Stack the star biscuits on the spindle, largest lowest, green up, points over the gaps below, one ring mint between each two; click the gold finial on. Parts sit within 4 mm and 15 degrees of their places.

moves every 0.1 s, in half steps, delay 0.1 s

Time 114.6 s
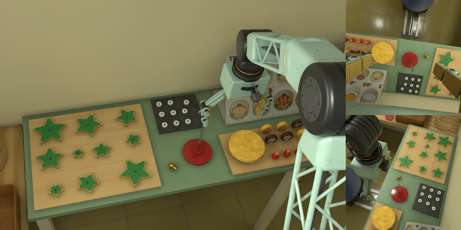C553 R564778456500600500403500476176e573629358

hold
B505500500
B517500500
B531500500
B538500500
B534500500
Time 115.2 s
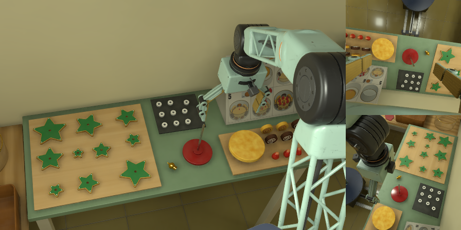C553 R561778466500600500403500476176e571628367

B519500500
hold
hold
hold
hold
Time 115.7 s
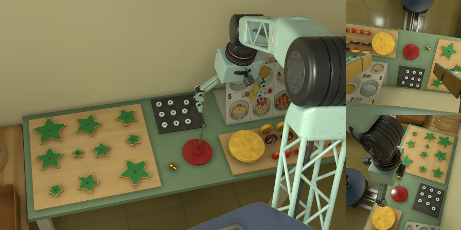C553 R560778470500600500403500476176e570629372

hold
hold
hold
R482506502500500500460
R461514505500498500460
R430528509500498500460
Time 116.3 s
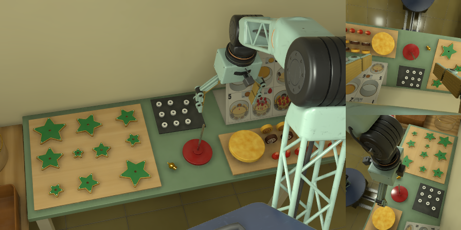C553 R558779471500600500403500476176e568629373

R407536511500496500460
R391542513500496500462
R390542512500494500500
R391542513501494503500
R390542515502494504500
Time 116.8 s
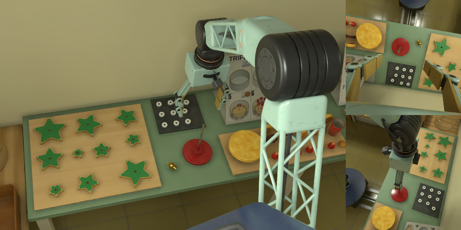C553 R533789474502600499404501472125e554636383

R390542515502494504500
R390542515502492504500
R391542513502492504500
R391540513502492504500
R390542512501494503500
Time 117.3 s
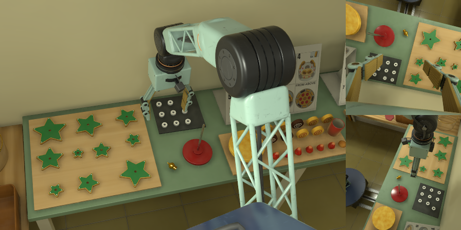C553 R505799478502600499406501466125e538645391

R390542515502492504500
R389542516501492506500
R390542515501492506500
R390542515502492504500
R389542514502492504500
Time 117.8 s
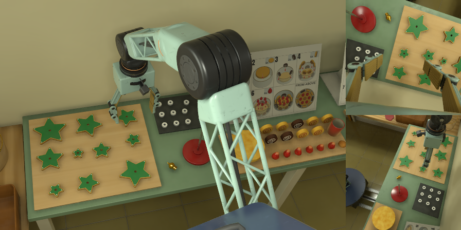C553 R477810481502600499408501460125e520658399

R390540515502492504500
R390544515502492504500
R389544514502492504500
R390542515502494504500
R390542515502494504500
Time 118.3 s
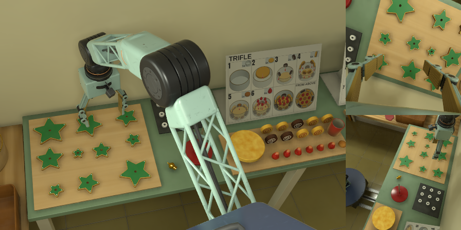C553 R448821485502600499411501454125e502674405

R390542515502494504500
R389542516504494505500
R389542516504494505500
R392542516
R396542514502496504500
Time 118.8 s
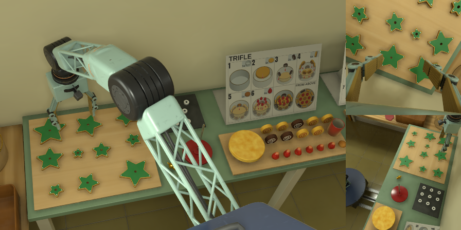C553 R420832488502600499414501450125e484695409

R419534512
R444522509
R474508507503498507500
hold
hold
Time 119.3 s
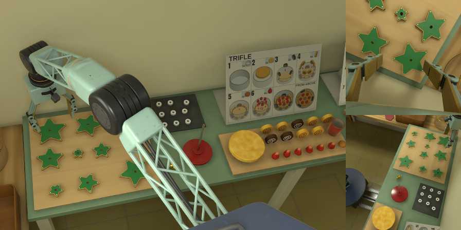C553 R404838490501600499415501448125e477707411

R499498502
R497502501
R492510497
R487520494
R483540494500498500500
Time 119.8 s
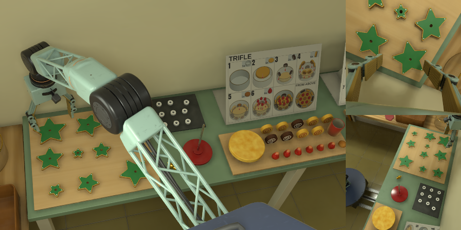C553 R403839490500600500415500448125e476707411

R483554494
R489550495
R496534500502500501500
R501512503
hold
